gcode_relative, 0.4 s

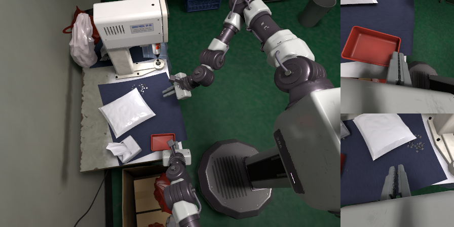R 450 -400 62, 74 -9 -67, 7 -97 21, 8. L 431 -171 22, -7 -70 -71, -100 10 0, 1. Camera 478 28 868, -5 -38 -92, -99 15 -1

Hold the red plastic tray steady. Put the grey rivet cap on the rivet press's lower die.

T1 G91 G1 X-12.7 Y-64.4 Z1.5 A2.2 B-7.1 C-14.7 S8.3
T2 G91 G1 X0.0 Y0.0 Z0.0 A0.0 B0.0 C0.0 S0.0
